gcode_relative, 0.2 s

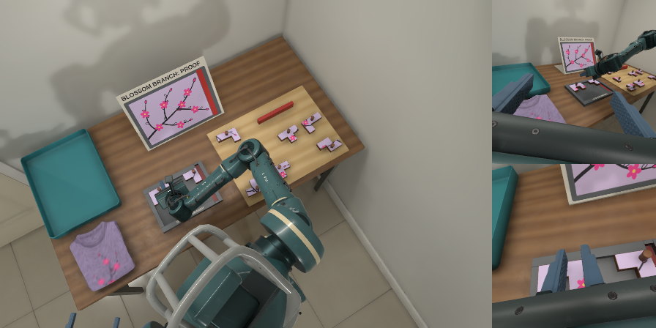R 521 -72 91, 78 -13 -62, -17 -99 0, 21. L 261 327 287, 67 -74 -8, -74 -66 -11, 110. Base. Camera 37 -42 1349, 25 -23 -94, -67 -74 0

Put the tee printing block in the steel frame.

T1 G91 G1 X-13.5 Y-43.3 Z1.7 A0.1 B0.0 C-6.3 S23.7
